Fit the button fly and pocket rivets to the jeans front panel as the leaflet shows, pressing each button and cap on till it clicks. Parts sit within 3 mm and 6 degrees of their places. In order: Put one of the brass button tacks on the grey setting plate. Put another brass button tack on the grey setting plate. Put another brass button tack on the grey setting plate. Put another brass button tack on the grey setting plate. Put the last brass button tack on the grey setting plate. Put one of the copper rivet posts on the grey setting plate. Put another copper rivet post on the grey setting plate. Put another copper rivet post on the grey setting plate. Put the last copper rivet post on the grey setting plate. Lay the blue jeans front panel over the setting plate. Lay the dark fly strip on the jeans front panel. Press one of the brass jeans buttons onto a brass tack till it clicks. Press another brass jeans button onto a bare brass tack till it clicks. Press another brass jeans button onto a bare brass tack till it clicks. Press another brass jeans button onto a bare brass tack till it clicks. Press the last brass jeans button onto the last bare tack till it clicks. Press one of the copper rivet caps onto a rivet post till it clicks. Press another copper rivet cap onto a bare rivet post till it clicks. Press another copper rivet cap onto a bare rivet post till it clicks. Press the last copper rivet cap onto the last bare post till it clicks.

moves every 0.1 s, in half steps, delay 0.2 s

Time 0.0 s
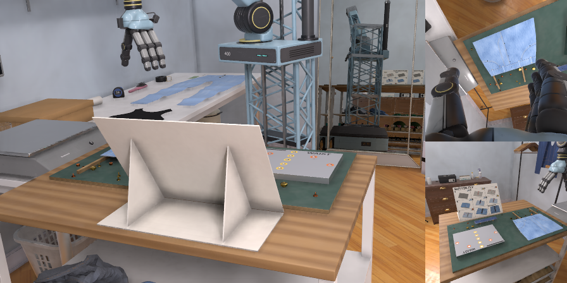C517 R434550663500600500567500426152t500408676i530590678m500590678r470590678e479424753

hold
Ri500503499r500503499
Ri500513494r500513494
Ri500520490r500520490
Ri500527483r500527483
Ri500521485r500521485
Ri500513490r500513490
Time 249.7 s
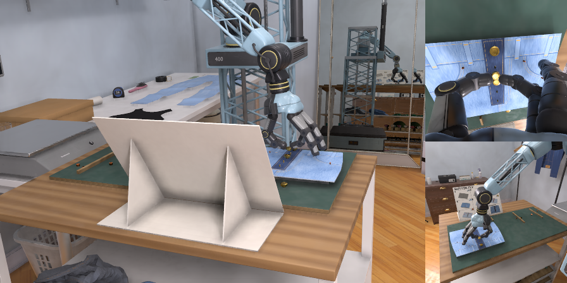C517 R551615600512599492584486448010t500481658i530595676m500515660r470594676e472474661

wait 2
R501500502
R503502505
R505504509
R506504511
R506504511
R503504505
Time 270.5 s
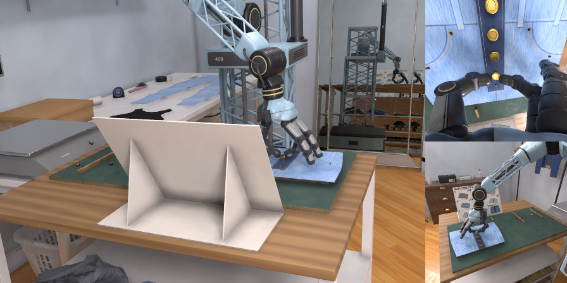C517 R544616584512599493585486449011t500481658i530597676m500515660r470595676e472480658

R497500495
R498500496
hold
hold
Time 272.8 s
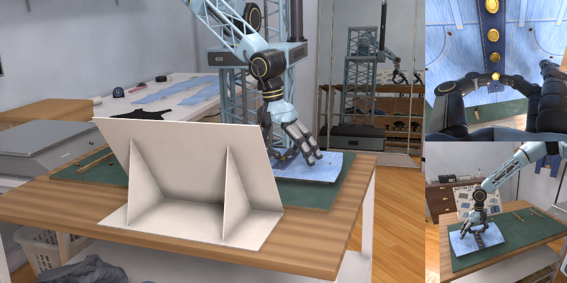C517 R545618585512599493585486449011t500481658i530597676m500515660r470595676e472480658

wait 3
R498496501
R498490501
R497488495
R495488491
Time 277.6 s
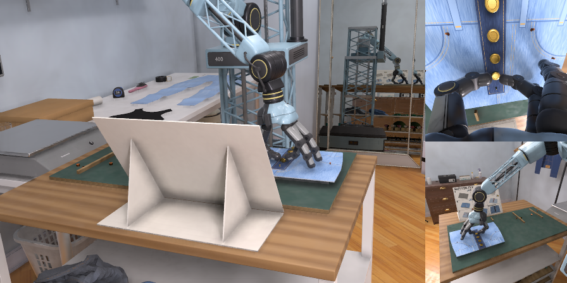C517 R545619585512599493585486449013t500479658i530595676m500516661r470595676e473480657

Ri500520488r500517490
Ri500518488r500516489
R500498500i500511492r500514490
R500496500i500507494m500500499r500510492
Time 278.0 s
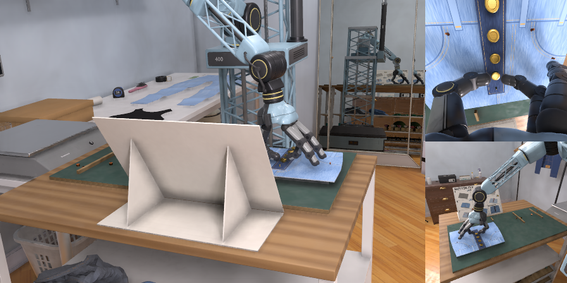C517 R545619585512599493585486449020t500477658i530614665m500521661r470611667e473480657

R498492501r500506495
Ri500503498
hold
hold
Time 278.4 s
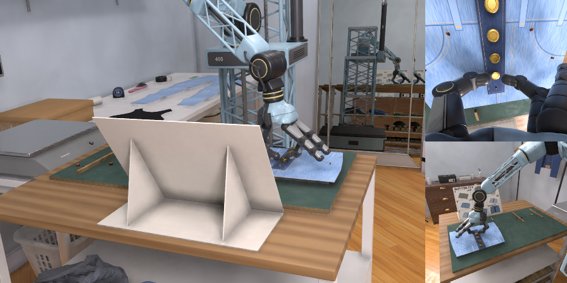C517 R545618585512599493585486449020t500477658i530623658m500521660r470624658e473479658

R502496499
R500492500
R500486500
R496484502
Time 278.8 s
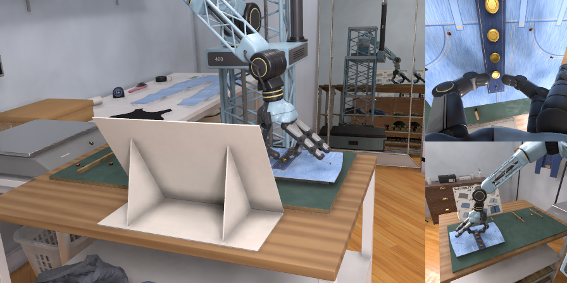C517 R545617585512599493585486449020t500477658i530625657m500521660r470625657e473479658

R480476506500506500500
R456472512500514500500
R424474519500526500500e465462541
R399482526500536500500e456460550
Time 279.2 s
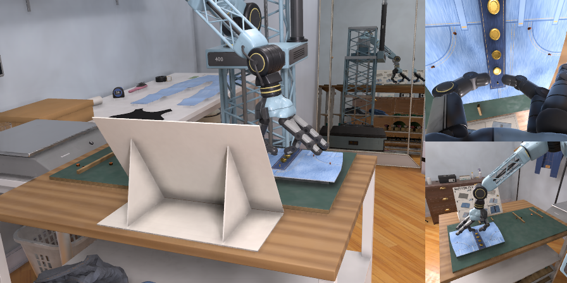C517 R541613586512599492583486445020t500477658i530625657m500521660r470625657e471474661

R381490531502544499500e454460554
R373496533502546499500e456462555
R371500534500546500500e459466555
R369500535501546502500e463468554
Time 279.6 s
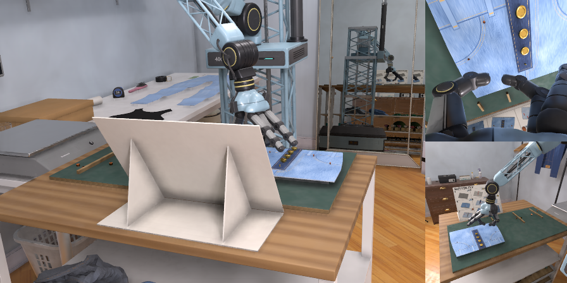C517 R518610591509599489563486424020t500477658i530625657m500521660r470625657e462466672

R369498535501548502500e464472553
R369500535500548500500
R368500533500546500500
R370498532501546502500
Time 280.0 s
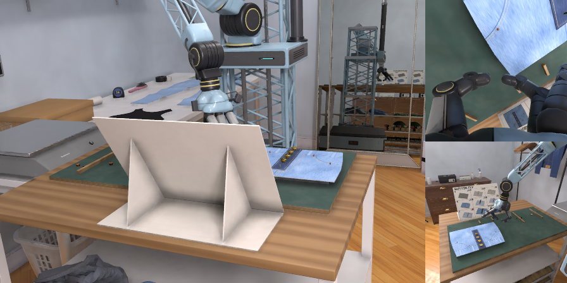C517 R490610598505599487533486407020t500477658i530625657m500521660r470625657e454460683

R370500532501546502500e470488543
R370500532500546500500
R369508535500548500500
R374518532501546502500
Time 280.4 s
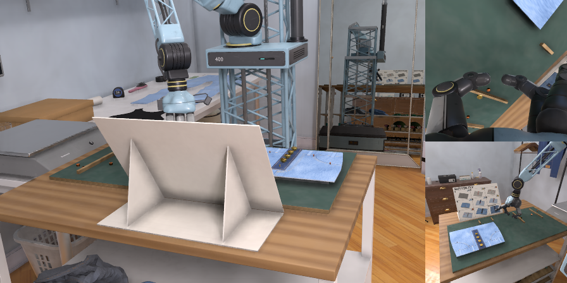C517 R463610605500599486501486401020t500477658i530625657m500521660r470625657e448457693

R399530523501538502500e476518510
R426540518500528500500e478528500
R456540512e487526493
R484534504e496520488
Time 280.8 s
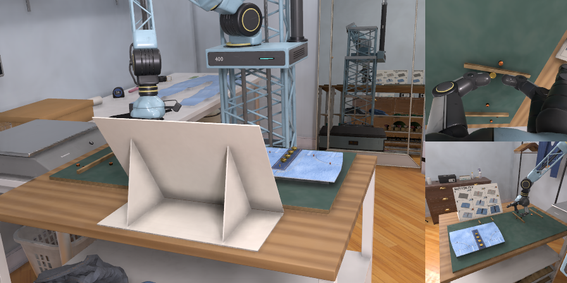C517 R441616610497599487473487405020t500477658i530625657m500521660r470625657e442460696

R496518502501500502500e501510488
R500506500e503502494
Re503498496
hold
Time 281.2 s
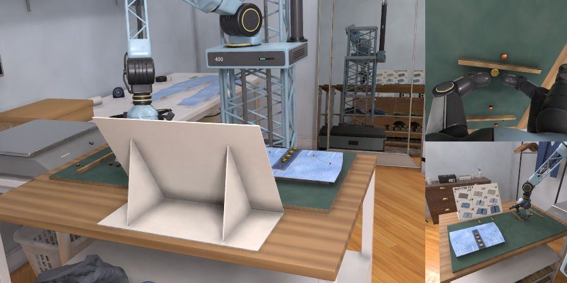C517 R439620611496599487471487405020t500477658i530625657m500521660r470625657e442463695

hold
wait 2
R500502500
R498506501498500501500
R498510501
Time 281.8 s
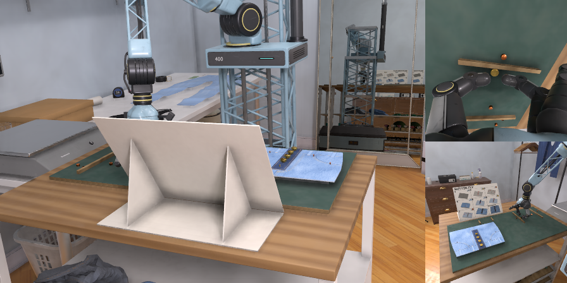C517 R439621611496599487471487405020t500477658i530625657m500521660r470625657e442463694

R500512500
R500512500
R500512500
R500510500
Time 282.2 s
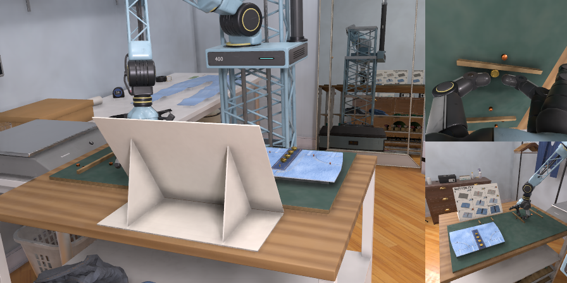C517 R439623611496599487471486405020t500477658i530625657m500521660r470625657e442464693

R502510499
R502508499
R500508500
R498508501
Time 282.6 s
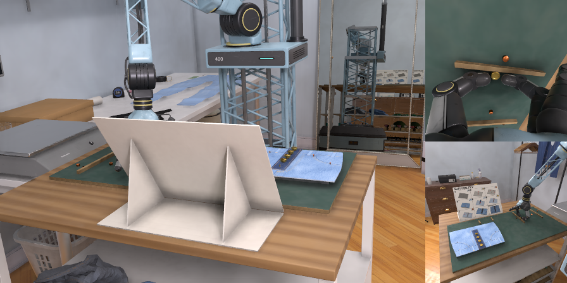C517 R439625611496599487471486405020t500477658i530625657m500521660r470625657e442465692

R500508500
R500498500
Rt500500501
hold
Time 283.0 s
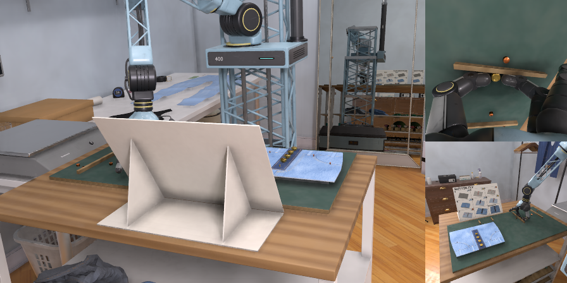C517 R439626611496599487471486405020t500477657i530625657m500521660r470625657e442466692

hold
R500500500
hold
R500498500
R500496500
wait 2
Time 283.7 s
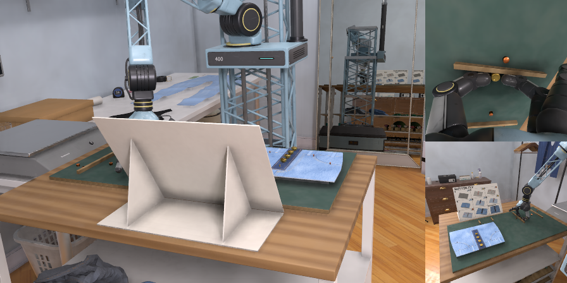C517 R439625611496599487471486405020t500477658i530625657m500521660r470625657e442465692

R500498500t500503500m500497500
Rt500505500m500495500
hold
Rt500504500m500495500
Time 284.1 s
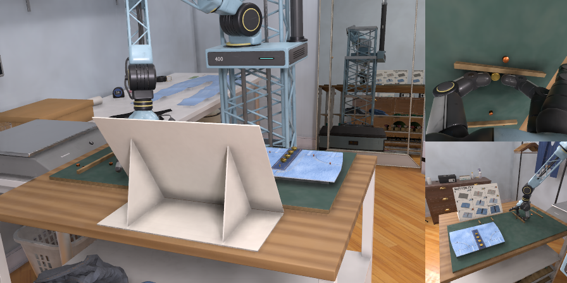C517 R439625611496599487471486405015t500479658i530625657m500518660r470625657e442465692

Rt500504500m500495500
Rt500500499i500499501m500498499r500499501
Rt500502498i500495504m500494496r500495504
Rt500504497i500493506m500490494r500493506
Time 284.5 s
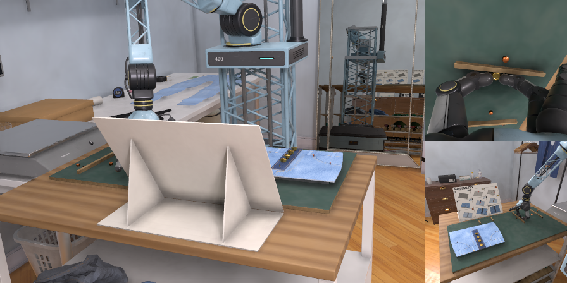C517 R439625611496599487471486405011t500482659i530624657m500516661r470625657e442465692

R500496500i500492506r500492506
R500488500t500506497i500492506m500490495r500492506
R500480500i500492506r500492506
R500474500i500492505r500492505
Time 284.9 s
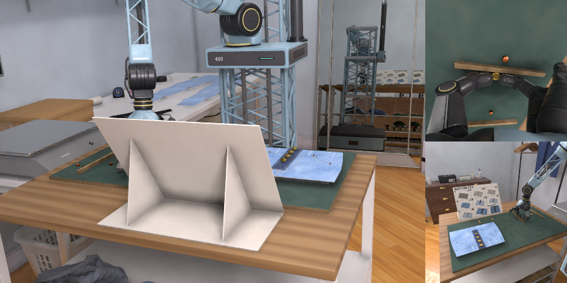C517 R439624611496599487471486405011t500481658i530615664m500516660r470616664e442464693

R500478500i500492505r500492505
Ri500492505r500492505
Ri500492505r500492505
Ri500492505r500492505
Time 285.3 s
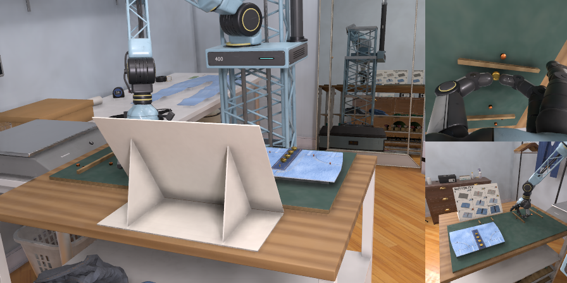C517 R439620611496599486471486405011t500481658i530606671m500516660r470606671e443462694

hold
R506488499
R518468495500498500500
R542456485500492500500
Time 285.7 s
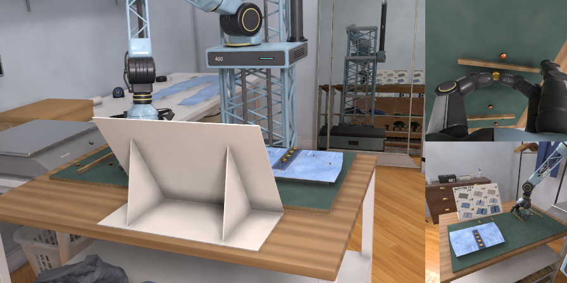C517 R439619611496599487471486405011t500481658i530598675m500516660r470598675e443461694

R570458474500484500500e524476494
R598470462500478500500e531484477
R614484458502474499500e537494463
R622494457502474499500e541502454
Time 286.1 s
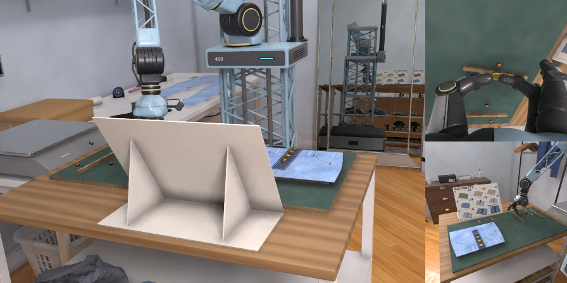C517 R452611606497599486481486403011t500481658i530598676m500516660r470598675e448456693

R622500457500474500500e540506452
R622500457500474500500e542508451
R622500457500474500500e544512450
R621500455500474500500e544516450
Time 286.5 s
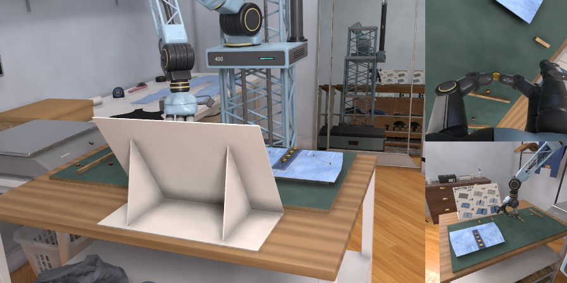C517 R477610597500599486500486401011t500481658i530598676m500516660r470598675e457457683

R621498455499474498500
R621498455499474498500
R621500455500474500500e548524450
R623502456500472500500e548528450
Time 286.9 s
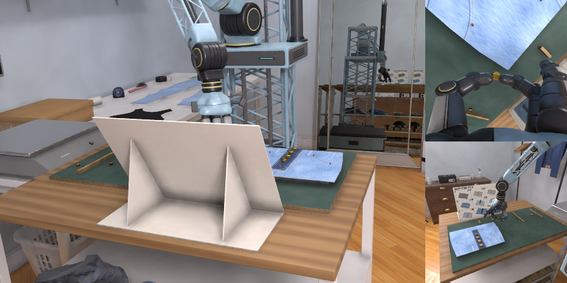C517 R502610588502599487518486403011t500481658i530598676m500516660r470598676e467460673

R621502455499472498500e548532450
R610508460499476498500e546534454
R594512464498478501500e541534458
R568518475498484501500
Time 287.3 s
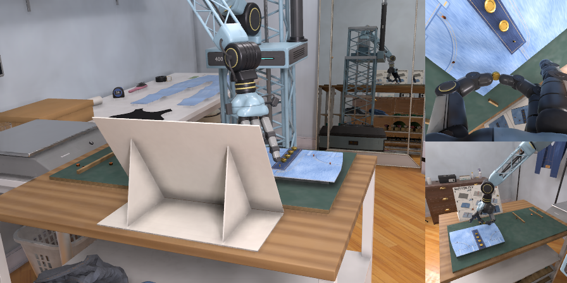C517 R527611579505599488537487408011t500481658i530598676m500516660r470598676e477467662

R544516484
R521516493499498498500
R507510496
hold
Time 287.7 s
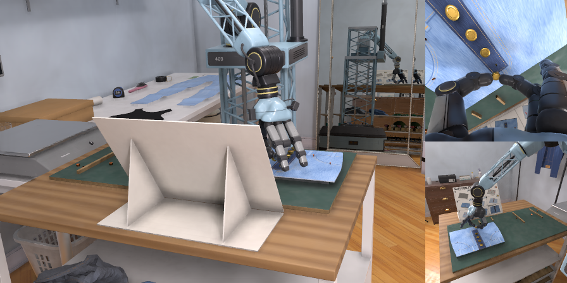C517 R538615575506599488543487411011t500481658i530598676m500516660r470598676e482472657

R500500500
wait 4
R503500501
R506502503
R510504506
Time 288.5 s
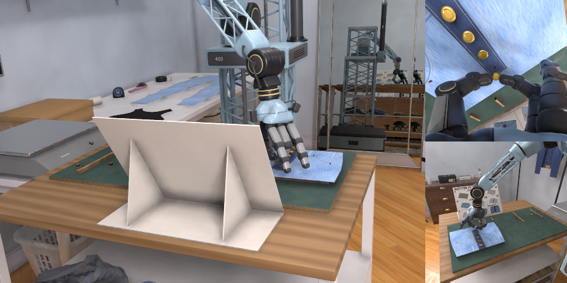C517 R538615575506599487543486411011t500481658i530598676m500516660r470598676e482472656

R509504509
R508502507
R507502505
R504504503
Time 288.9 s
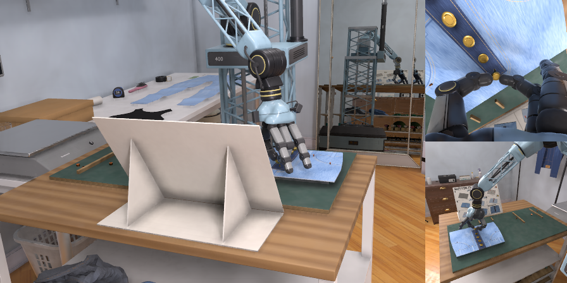C517 R540616576506599487543486411011t500481658i530598676m500516660r470598676e484472656

R501506502
R500506500
R500504500
R500504500
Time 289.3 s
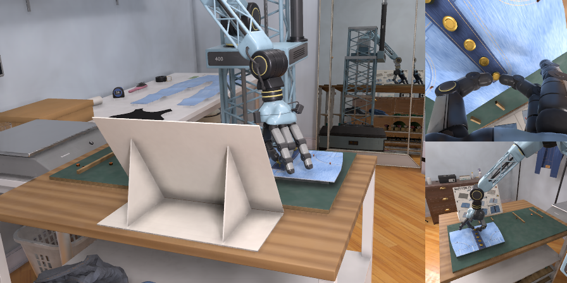C517 R541617576506599487543486411011t500481658i530598676m500516660r470598676e484472656

R500504500
R500506500
hold
R501504502
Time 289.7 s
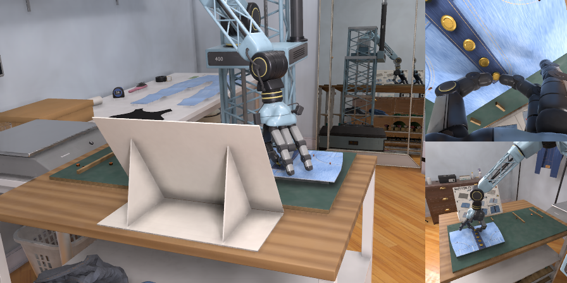C517 R541618576506599487543486411011t500481658i530598676m500516660r470598676e484473655

R501504502
R500506500
R500500500i500501499m500489494
hold
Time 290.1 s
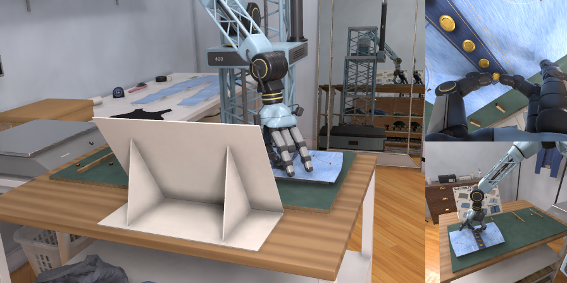C517 R541619576506599487543486411011t500481658i530598676m500516660r470598676e485473655

hold
Ri500498501
hold
hold
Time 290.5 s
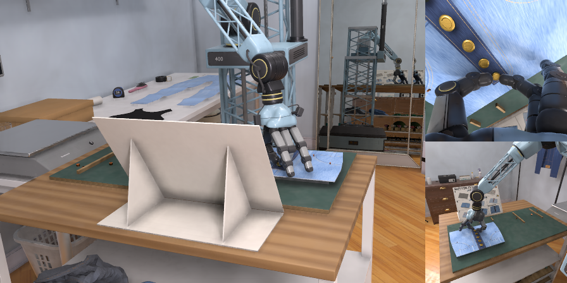C517 R541619576506599487543486411011t500481658i530598675m500516660r470598676e485473655

Rt500505498i500499500m500491495
Rt500502499m500496498
R500498500t500499500i500501499m500501500
hold
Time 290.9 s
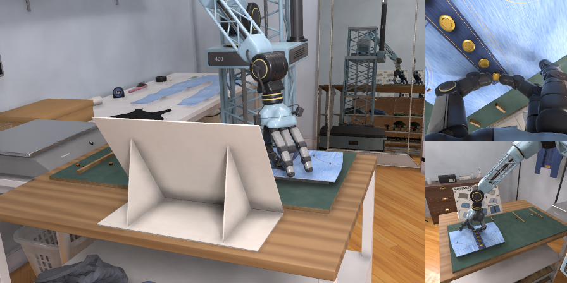C517 R541619576506599487543486411011t500481658i530596676m500516660r470598676e485473655

Rt500499500i500501500
Rt500497500i500508496m500503500r500508496
Rt500496500i500516491m500504500r500515491
Rt500497500i500516490r500514491
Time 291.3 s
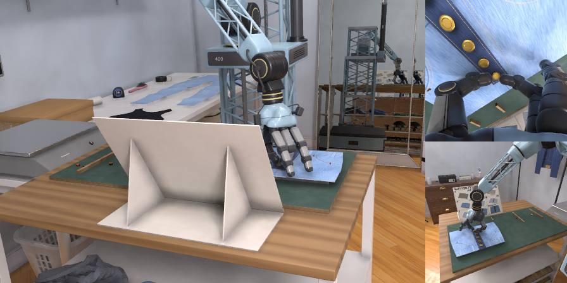C517 R541619576506599487543486411014t500480658i530599675m500517660r470600675e485473655

Ri500516489r500511492
Ri500513490r500511491
Rr500511491
R500496500i500505496
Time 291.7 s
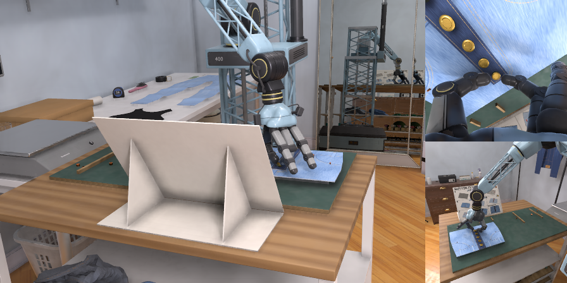C517 R541619576506599487543486411019t500477658i530619662m500520660r470616664e485473655

R500494500
R500494500i500501499
hold
hold
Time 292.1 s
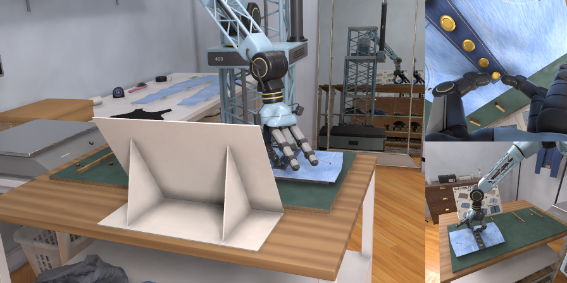C517 R541618576506599487543486411020t500477658i530624657m500520660r470624658e485473655

R498496501i500503497
R499492503
R501486502
R496482502t500502500i500503497m500498500
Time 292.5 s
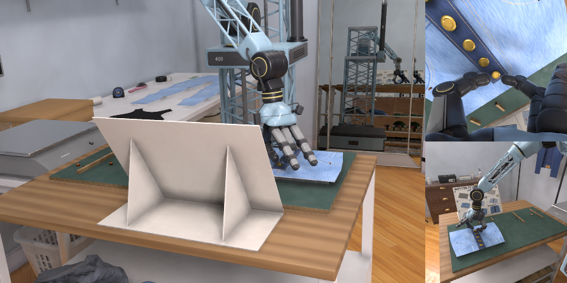C517 R541617576506599487543486411020t500477658i530622659m500520660r470624658e484472656

R479476507t500501499i500502498m500498499
R454474515500502500500t500503499i500501499m500495498r500498502
R423478525500506500500t500503500i500503497m500498500r500501499
R399484535500508500500t500501499i500503497m500498499r500499500e440474545
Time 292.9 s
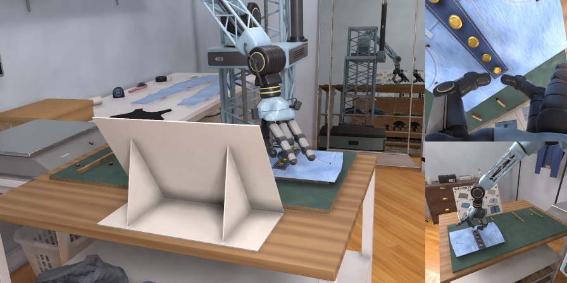C517 R537613578506599487543486411016t500478658i530621660m500518659r470624658e482468659

R381490540503510501500t500500501m500500501r500501499e429478553
R372494545503510501500t500500499m500499500e428482556
R369498544502510499500t500502499i500502498m500496498r500497503e430484559
R370498545500510500500t500501500i500505496m500500501r500501500e432486560
